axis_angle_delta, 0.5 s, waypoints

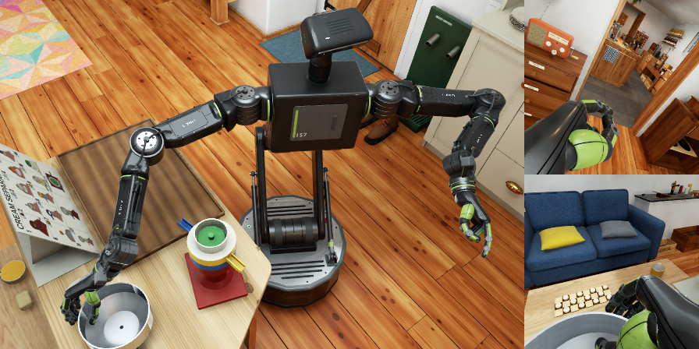R 564 -685 834, 57 -8 -82, -13 -99 0, 34, tips 15 22 124, 21 71 125, 4 71 125, -13 72 122, -28 74 109. L 519 296 1020, 64 -63 -43, -70 -71 0, 0, tips 32 -78 94, 29 -110 121, 6 -40 64, -10 -37 59, -22 -38 54. Base. Camera 1053 -302 1965, -64 9 -76, 10 99 3

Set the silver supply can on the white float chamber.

right position: 0.0 0.0 -0.4; gripper: 2.6; thumb: 0.0 0.5 0.0; index: 0.0 -0.4 0.0; middle: 0.0 -0.4 0.0; ring: 0.0 -0.5 0.0; little: 0.0 -0.6 0.0
left position: 0.0 0.0 0.0; rotation: -0.90 -0.44 -0.02 0.1; thumb: 0.1 0.0 0.0; index: 0.0 0.0 0.0; middle: 0.0 0.0 0.0; ring: 0.0 0.0 0.0; little: -0.1 0.1 0.0
